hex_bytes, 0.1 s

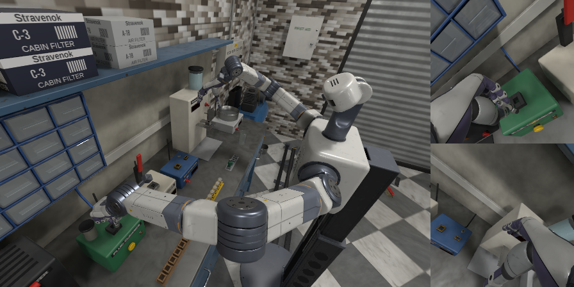R -4 408 943, 0 100 0, -91 0 41, 96, tips 15 -12 123, 21 106 124, 4 106 125, -13 107 122, -28 104 102. L -305 621 401, -4 100 2, 91 5 -41, 2, tips 14 -40 124, 23 -58 125, 6 -55 125, -10 -43 56, -22 -42 51. Camera 848, 4 57 82, 100 -7 0

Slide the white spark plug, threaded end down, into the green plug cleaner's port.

8008008008008008000008008008008008008008008008008008008008008008008147B2802800800800FFF800800800800800800800800800800800800800800800
